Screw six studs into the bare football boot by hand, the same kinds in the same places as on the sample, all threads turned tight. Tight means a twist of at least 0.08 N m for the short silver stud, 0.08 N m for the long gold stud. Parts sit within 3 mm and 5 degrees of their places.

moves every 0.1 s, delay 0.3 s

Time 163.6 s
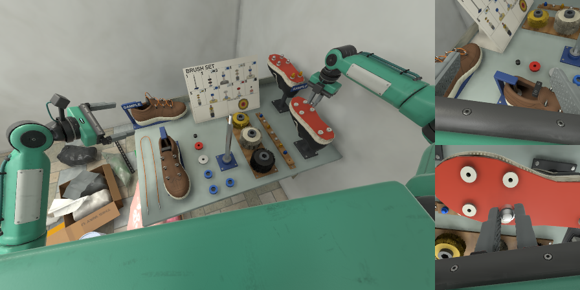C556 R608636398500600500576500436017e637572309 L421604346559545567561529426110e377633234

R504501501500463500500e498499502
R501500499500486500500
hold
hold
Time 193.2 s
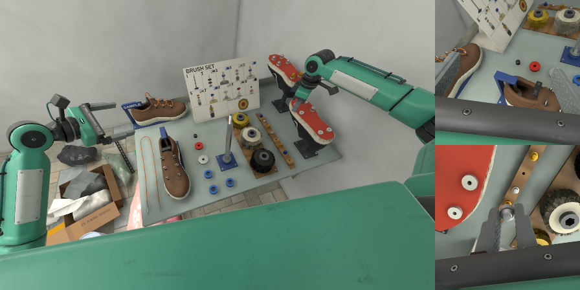C556 R587636390500600500462500407017e636573310 L421604346559545567561529426110e377633234

R513498504501442499500e500495502
R513499503501441499500
R513499503501441499500
R511500503500442499500
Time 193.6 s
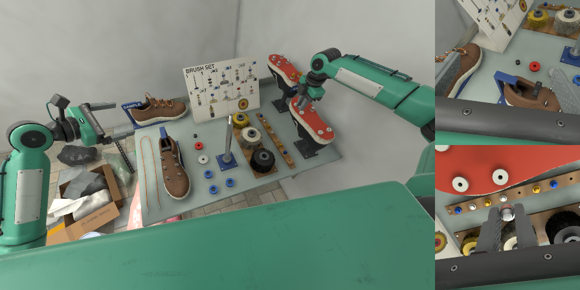C556 R592636392500600500543500410017e637571309 L421604346559545567561529426110e377633234

R508501502500442499500
R506501501500442499500
R504502500500446499500e499497502
R502501500500465500500
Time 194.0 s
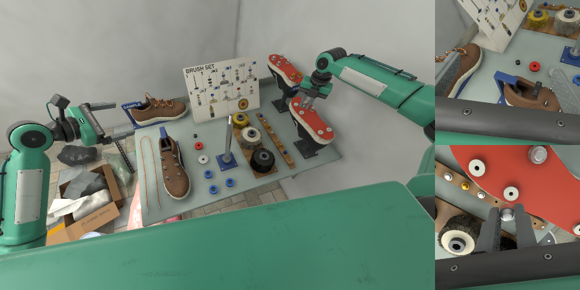C556 R597636394500600500596500472017e637571309 L421604346559545567561529426110e377633234

R500499500500486500500
hold
hold
R500505498
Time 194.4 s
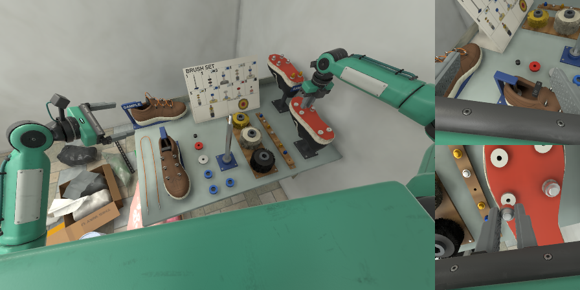C556 R598637394500600500597500524017e637570309 L421604346559545567561529426110e377633234

R501511498
R501513498
R500511499
R499508499
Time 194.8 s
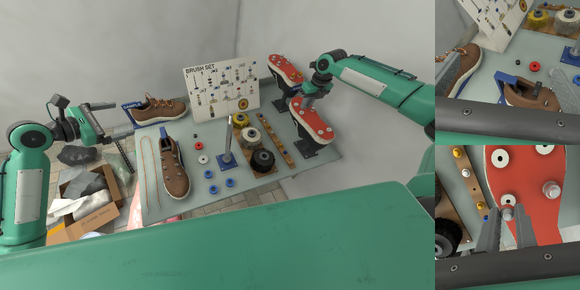C556 R598640394500600500597500524017e637571309 L421604346559545567561529426110e377633234

R499505499
R500503498
R500502498
R500501499
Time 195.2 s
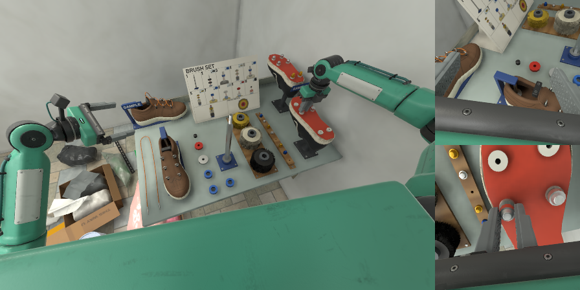C556 R598644394500600500597500523017e636572309 L421604346559545567561529426110e377633234

hold
hold
hold
R500500499500524500500
R499500499500549501500
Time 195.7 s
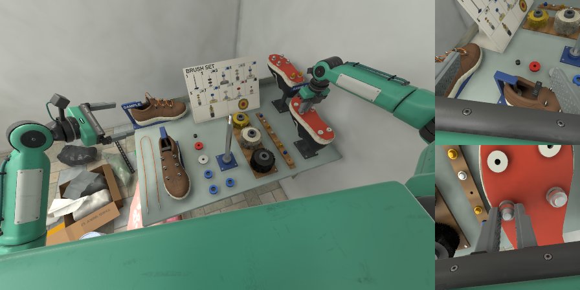C556 R598644394500600500597500523017e636572310 L421604346559545567561529426110e377633234

R500500499500561501500
R500500499500563501500e499502500
R500499498500563501500
R500499498500563501500
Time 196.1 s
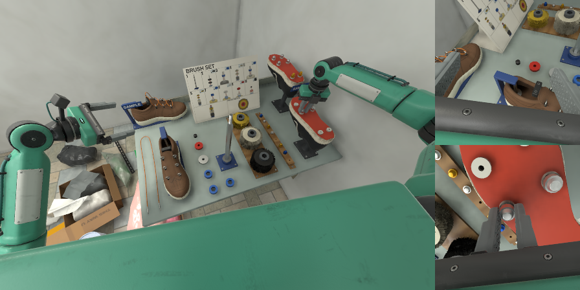C556 R598644394500600500595500469017e636574309 L421604346559545567561529426110e377633234

R500499498500563501500
R500499498500562501500e498500503
R500499498500562500500
R500499498500563500500
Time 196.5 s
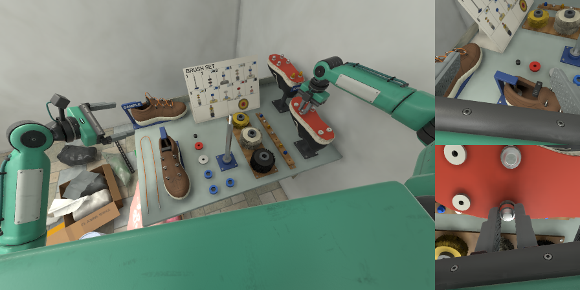C556 R598645394500600500534500406017e636575309 L421604346559545567561529426110e377633234

R500499498500563501500
R500499498500562501500
R500499498500562501500
R500499498500562500500e498502502
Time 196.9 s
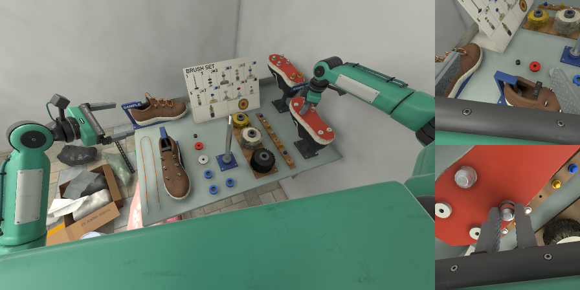C556 R598645394500600500448500415017e636575309 L421604346559545567561529426110e377633234

R500499498500562501500
R500499498500563501500
R500499498500563501500
R499499498499562501500e497502502
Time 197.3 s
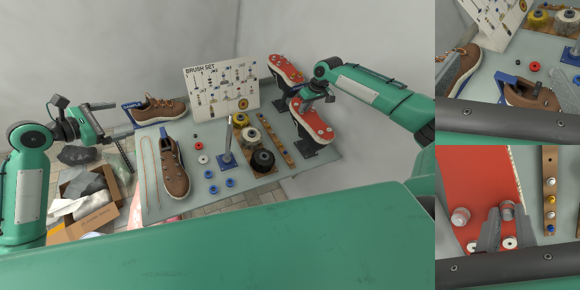C556 R598644394500600501401500487017e636576308 L421604346559545567561529426110e377633234

R499499498500562501500
R499499498500562501500
R499499498500562501500
R499498498501563502500e499502501
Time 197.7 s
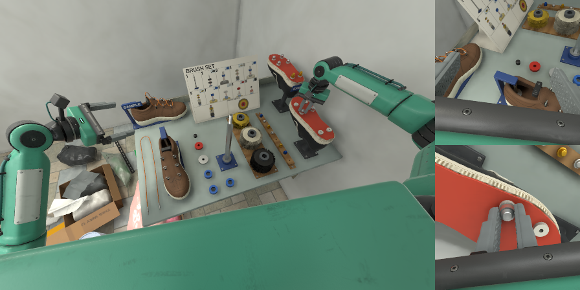C556 R598645394501600500428500569017e635577308 L421604346559545567561529426110e377633234

R500497498501563501500
R500496498501562501500
R500496498501562501500
R499496498500558501500
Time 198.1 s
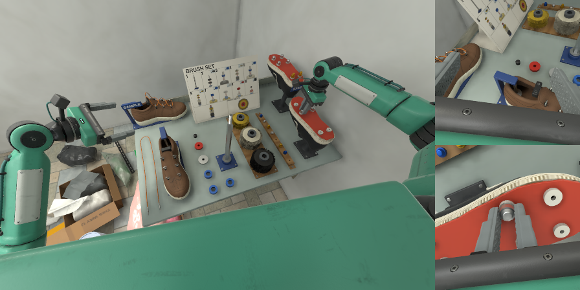C556 R598645394500600500510500600017e635579308 L421604346559545567561529426110e377633234

R500496498500538500500
Re498498504
hold
hold
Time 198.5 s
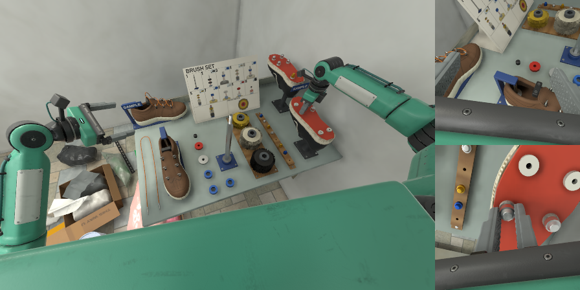C556 R598645394500600500575500566017e635581307 L421604346559545567561529426110e377633234

R500496499500500500510
hold
hold
hold
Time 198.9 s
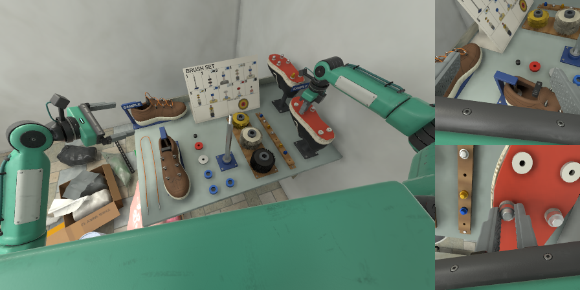C556 R598645394500600500577500564021e635580307 L421604346559545567561529426110e377633234

R499500499500496500500
R499501499500475499500
R499502499501452499500
R499501499501440500500
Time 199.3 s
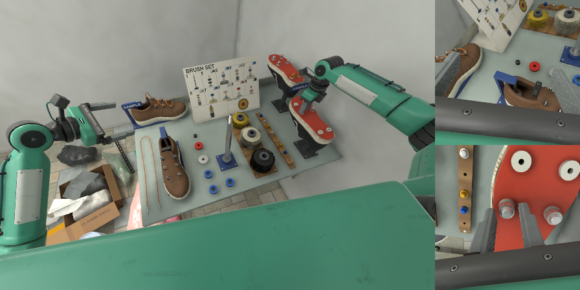C556 R598644394500600500576500565027e635580308 L421604346559545567561529426110e377633234

R500500498500438499500e499496503
R499499498500438499500
R499498499500438499500
R499498499500437499500
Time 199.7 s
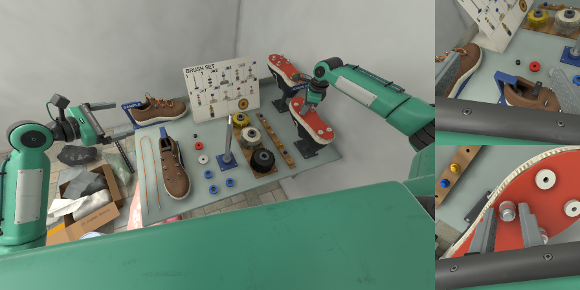C556 R598645394500600500509500600027e635579308 L421604346559545567561529426110e377633234

R500498499500437499500e499496503
R500499499500438499500
R500499499500438499500
R499499499500438499500
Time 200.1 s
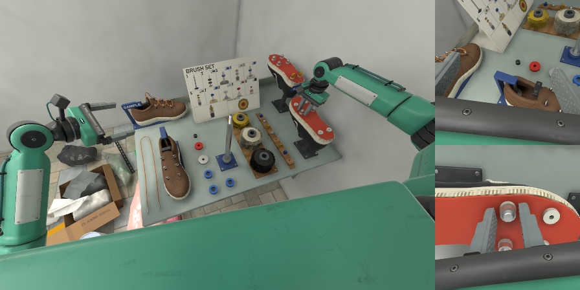C556 R598645394500600500428500569027e636578308 L421604346559545567561529426110e377633234

R499498499500438499500e499495503
R499498499500438499500
R500498499500438499500
R500499498500437499500
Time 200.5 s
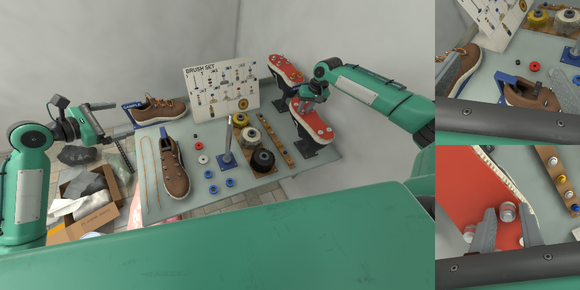C556 R598645394500600500401500487027e636576309 L421604346559545567561529426110e377633234

R500499499500437499500
R500499499500438499500
R499499499500438499500e498496504
R499499499500438499500
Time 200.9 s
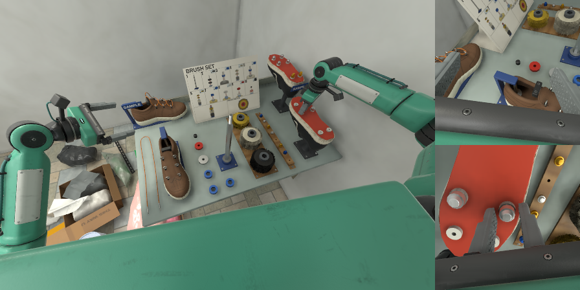C556 R598645394500600500449500414027e636575309 L421604346559545567561529426110e377633234

R500498499500438499500
R500499498500438499500
R500499498500438499500
R500499499500437499500e499497502
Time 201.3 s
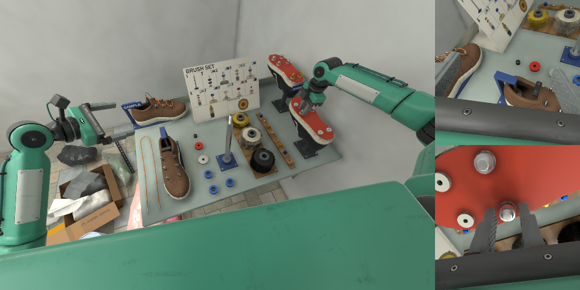C556 R598645394500600500535500406027e636574309 L421604346559545567561529426110e377633234

R499498499500437500500
R499498499500438500500
R500499499500442499473
R500499499500463499500
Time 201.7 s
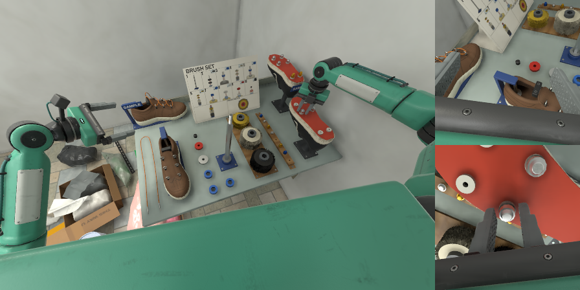C556 R598645394500600500595500469027e636573309 L421604346559545567561529426110e377633234

R499499499500485500500
hold
R499499499501504500500
R499499499500525500500e499498501
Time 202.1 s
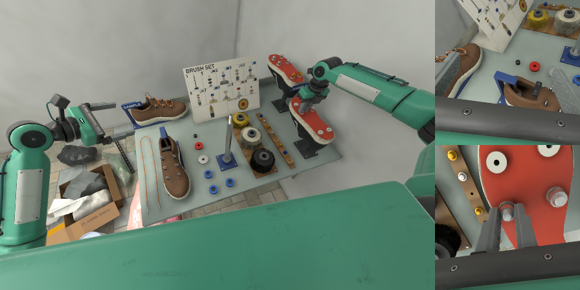C556 R598645394500600500597500524017e636573309 L421604346559545567561529426110e377633234

R499499499500548501500
R499499499500560501500
R499499499500562501500
R500499499500562501500
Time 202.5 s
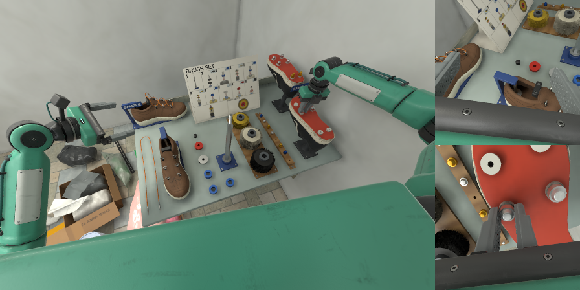C556 R598645394500600500599500490017e636573310 L421604346559545567561529426110e377633234

R500499499500562501500e499502500
R500499498501563501500
R500499498501563501500
R500499498500562501500e498503502
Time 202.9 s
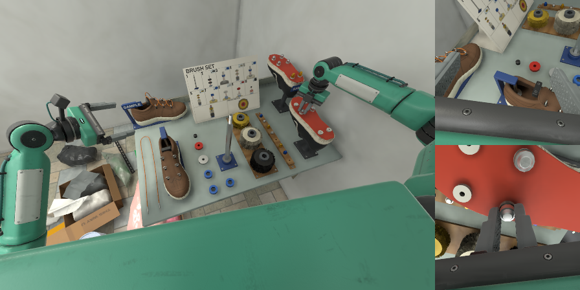C556 R598645394500600499555500416017e636574309 L421604346559545567561529426110e377633234

R500499498500562501500
R500499498500562500500
R500499498500562500500e498502502
R500499498500563501500
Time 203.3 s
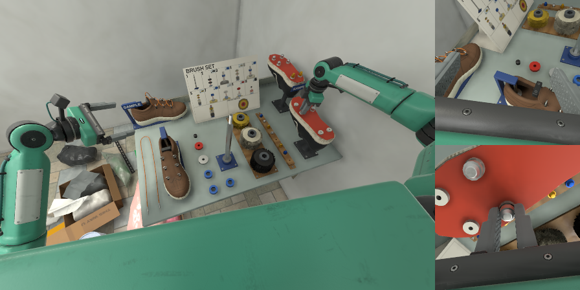C556 R598645394500600500469500405017e636575309 L421604346559545567561529426110e377633234

R500499498500563501500
R500499498500562501500
R500499498499562501500e497503502
R500499498499562501500
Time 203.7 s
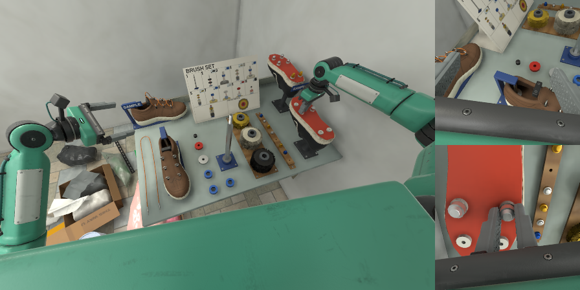C556 R598645394500600501406500466017e636576308 L421604346559545567561529426110e377633234

R500499498500562501500
R500499498500562501500e499502500
R500499498500563501500
R499499498500563501500
